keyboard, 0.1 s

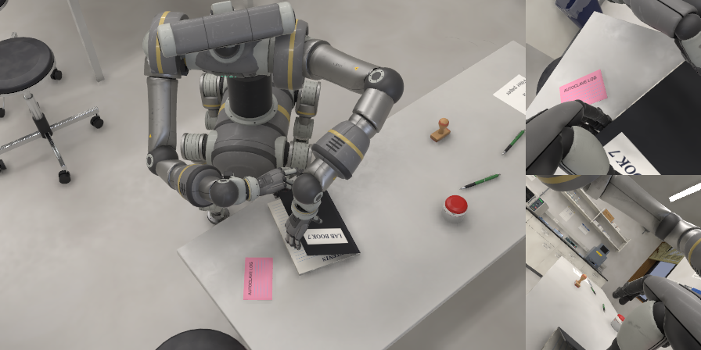R 23 1288 969, 59 77 24, 72 -64 29, 81, tips 12 -11 103, 20 89 104, 5 90 105, -9 33 56, -18 33 50. L 69 1306 832, 49 85 20, 79 -53 32, 65, tips 13 -2 105, 18 -79 106, 4 -80 105, -10 -82 102, -23 -82 89. Camera 1405, -3 79 61, 100 4 0

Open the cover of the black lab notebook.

R> a8 r2 s3 x1 L> d3 r5 w1 z3 thumb 0 -2 0 index 0 1 1 ring 0 1 0
